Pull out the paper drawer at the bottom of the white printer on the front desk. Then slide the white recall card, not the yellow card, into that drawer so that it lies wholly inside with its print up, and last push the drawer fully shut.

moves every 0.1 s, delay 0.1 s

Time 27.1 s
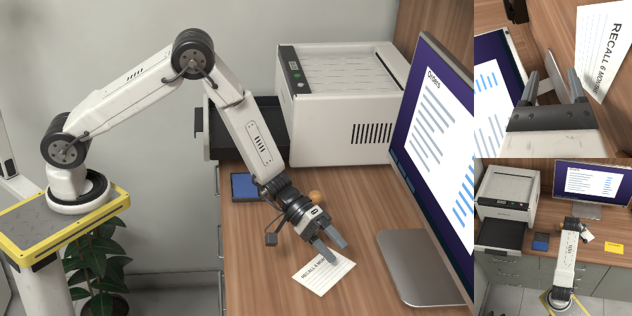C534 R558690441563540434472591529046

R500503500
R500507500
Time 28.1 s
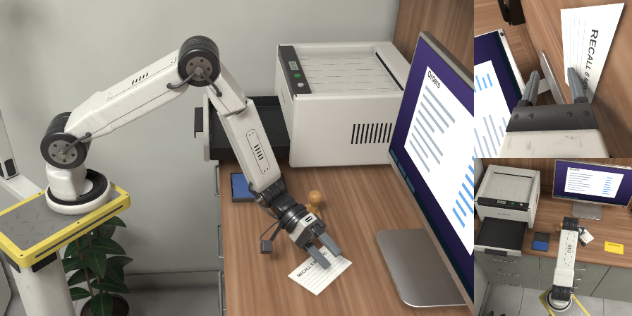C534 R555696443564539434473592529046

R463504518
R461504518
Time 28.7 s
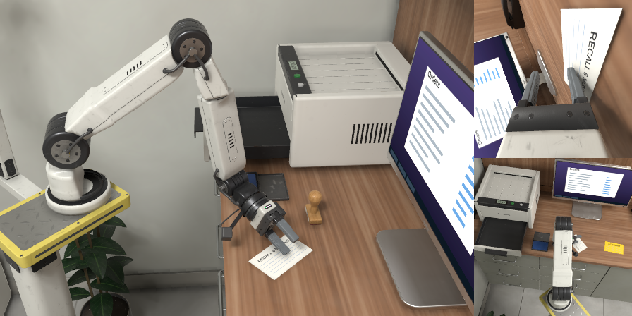C534 R533696454564539434473592529045

R462503518
R461503518
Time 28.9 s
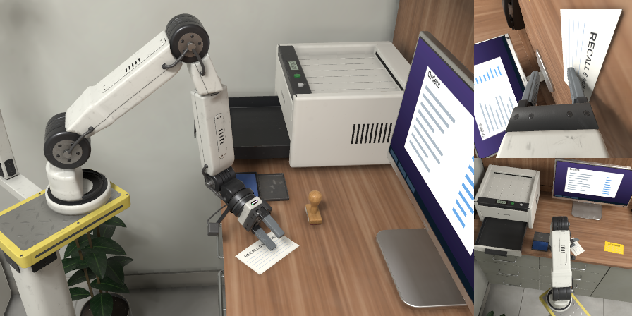C534 R526696457564539434473592529045

R463503518
R465503516
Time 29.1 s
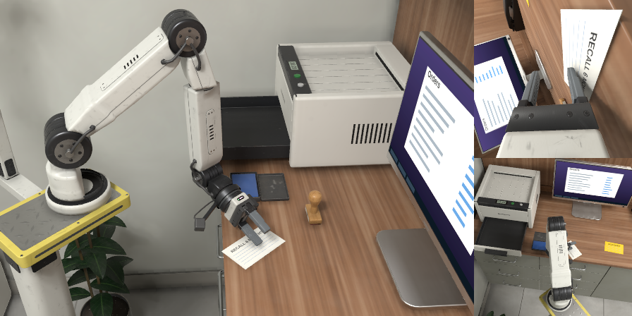C534 R519696461564539434473592529045

R471503513
R477503510
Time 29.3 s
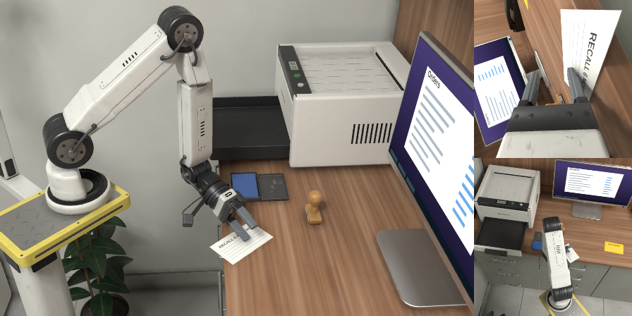C534 R512696464564539434473592529045

R485503507
R490502504
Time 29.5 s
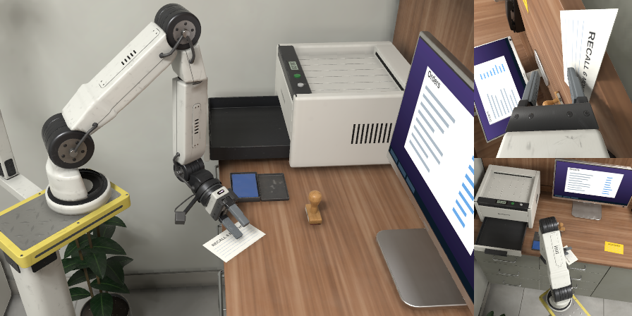C534 R508696466564539434473592529045

R491499503500500501500
R488495503498500499500
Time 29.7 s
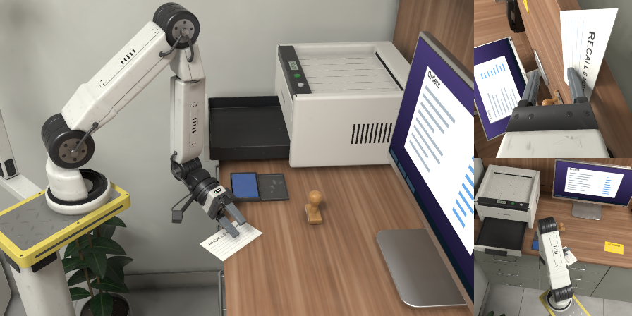C534 R507696467564539434473592529046

R480494506495500496500
R472495510492500493500
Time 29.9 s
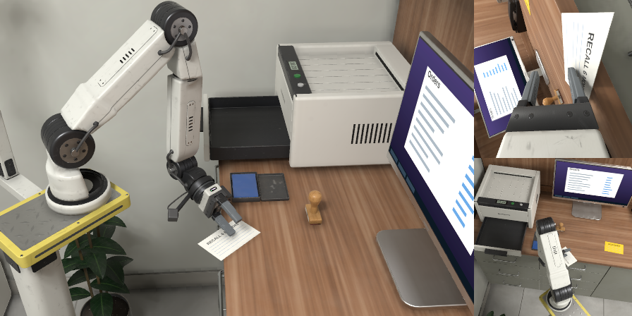C534 R504695467564537433474593527046

R468500512491500491500
R469505512490500491500
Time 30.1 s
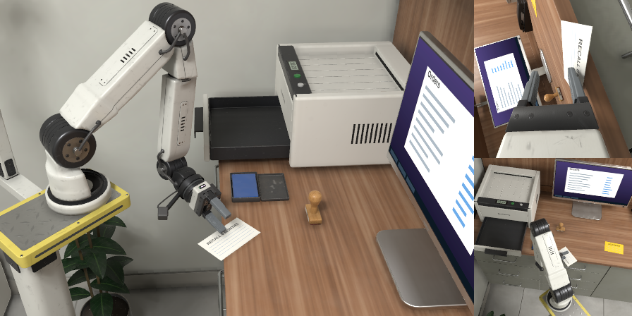C534 R498694470566529431480596521046

R476512510492500493500
R485517507494500495500
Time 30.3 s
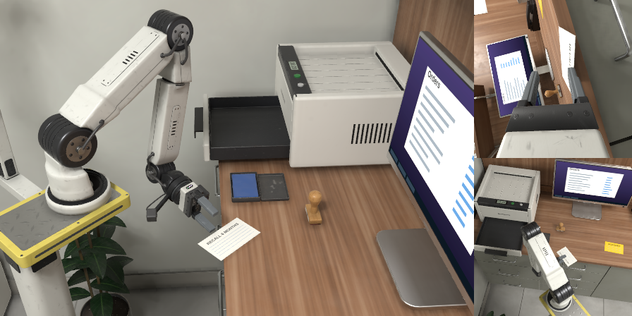C534 R491696472568520430486598514046

R493516504497500497500
R497512503498500498500
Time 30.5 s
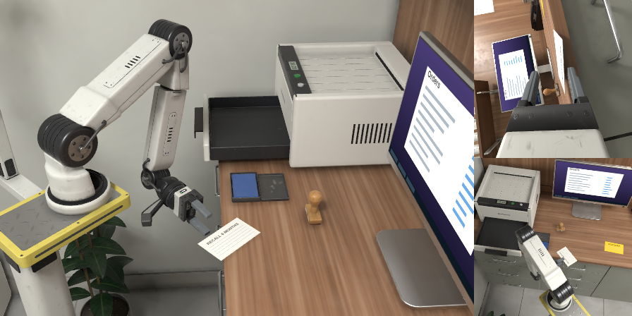C534 R489699473569515429489599511046

hold
R500502501
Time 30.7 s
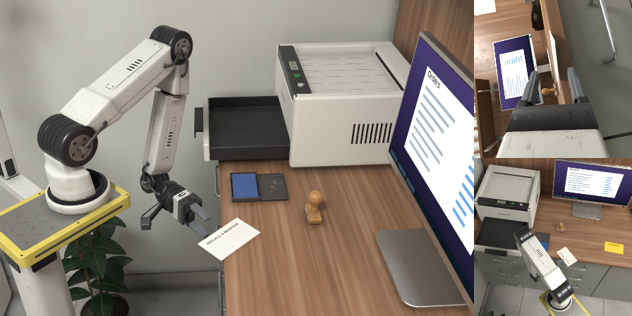C534 R488702474569514429491599510046

hold
hold
R502500498
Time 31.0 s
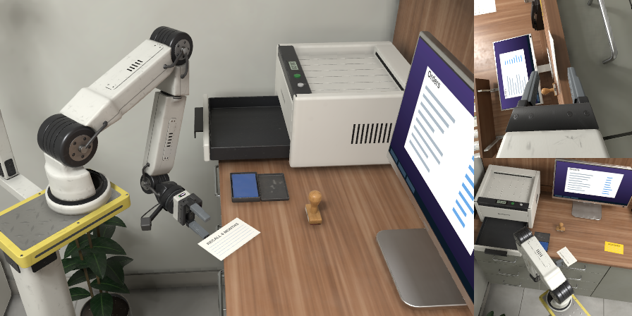C534 R488702474569514429490599510046

R504500495
R507500490
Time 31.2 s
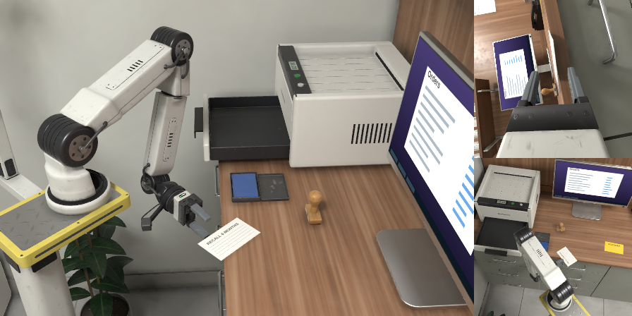C534 R489702473569514429490599510046

R510500487
R512500485
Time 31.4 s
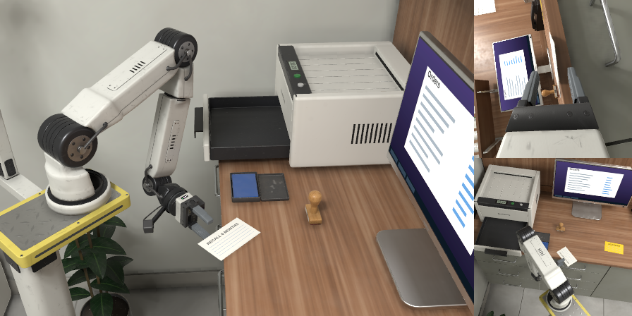C534 R491702471569514429490599510046

R511500486
R508500489
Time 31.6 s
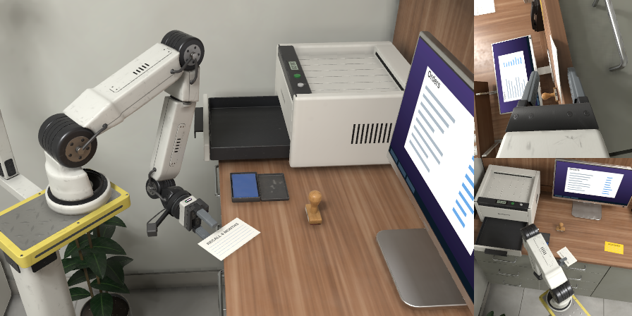C534 R493702468569514429490599510046

R506500493
hold
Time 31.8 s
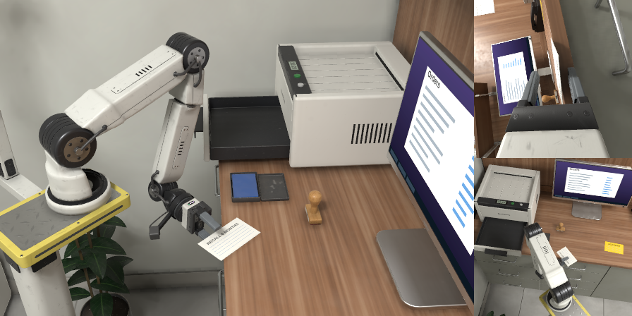C534 R495702466569514429490599510046

R501500499
hold
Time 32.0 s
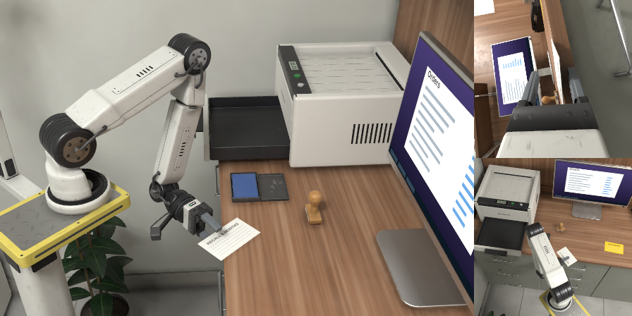C534 R495702466569514429490599510046

R500500500500500500460
R500500500500500500460
R500500500500500500462
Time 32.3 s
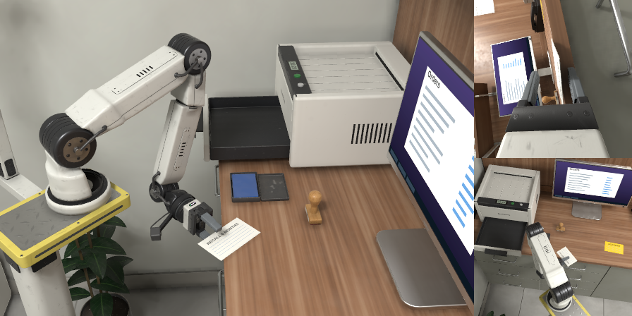C534 R495702465569514429490599510038

hold
hold
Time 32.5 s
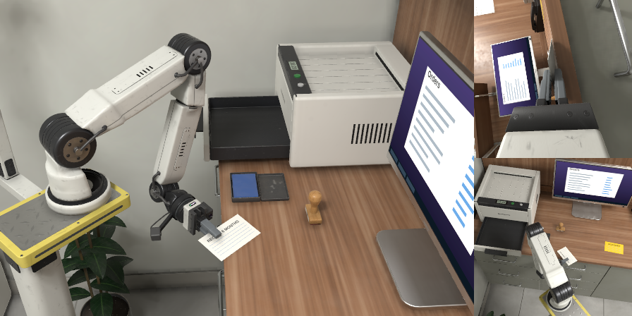C534 R495702465569514429490599510002

hold
R501498499
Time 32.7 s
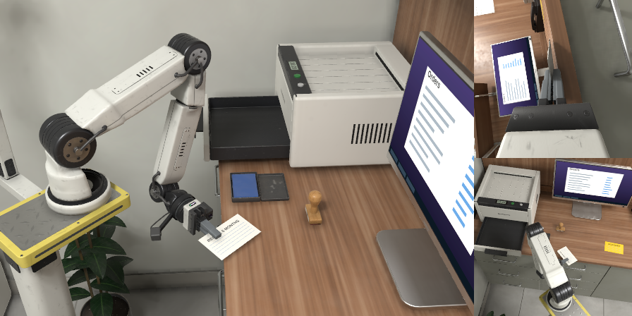C534 R495702465569514429490599510002

R502493498
R504487495
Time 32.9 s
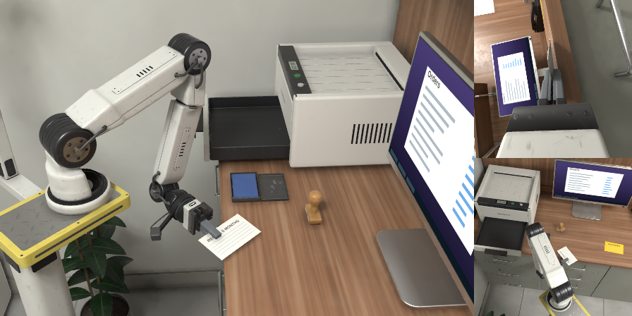C534 R495701465569514429490599510002

R507480492
R507479492
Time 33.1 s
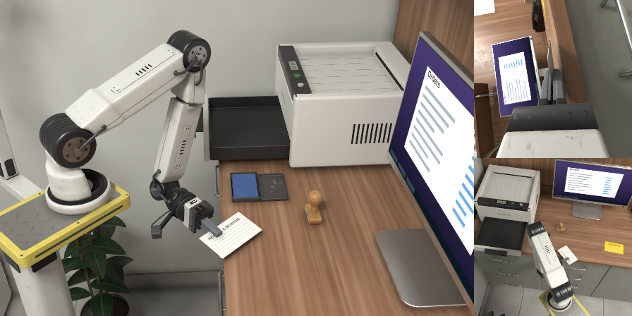C534 R496699465569514429490599510002

R506483494
R503490497
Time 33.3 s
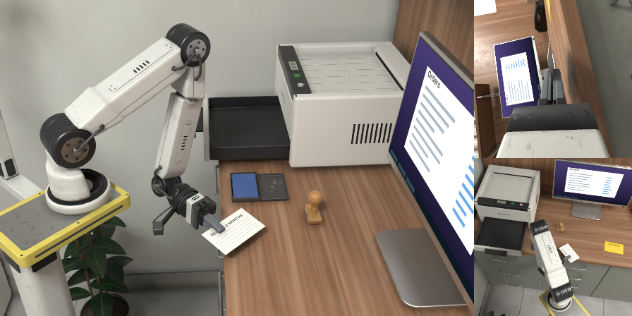C534 R498694463569514429490599510002

R501495498
hold
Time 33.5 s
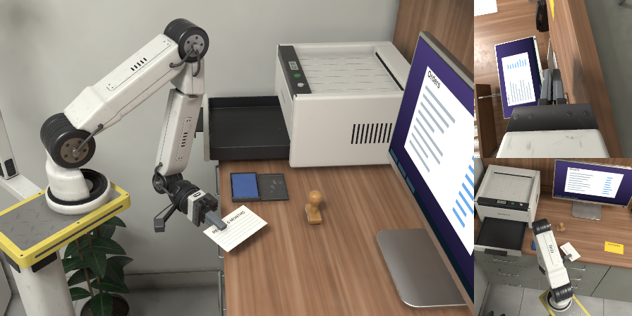C534 R499692462569514429490599510002

hold
hold
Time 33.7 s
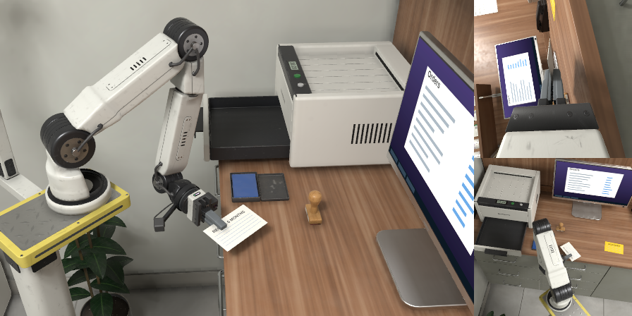C534 R499692462569514429490599510002

R502499508501499501500
R505497517501497502500
R508494529502494503500
